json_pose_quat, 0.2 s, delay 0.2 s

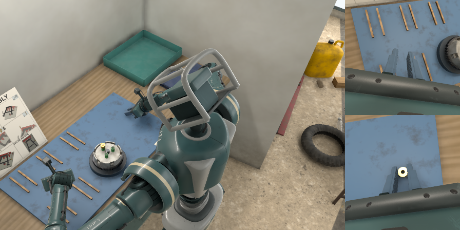R 546 -295 870, 70 12 -70, 17 -98 1, 20. L 457 263 997, 59 -30 -75, -44 -90 1, 21. Base. Camera -285 737 2233, 34 -61 -72, -82 -56 9
{"right": {"position": [0.546, -0.295, 0.870], "rotation": [0.031, -0.919, -0.081, -0.385], "gripper": 0.020}, "left": {"position": [0.457, 0.263, 0.997], "rotation": [0.083, 0.912, -0.211, 0.341], "gripper": 0.021}, "base": [0.000, 0.000, 0.000]}

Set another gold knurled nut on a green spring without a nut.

{"right": {"position": [0.541, -0.284, 0.898], "rotation": [0.039, -0.917, -0.101, -0.384], "gripper": 0.014}}
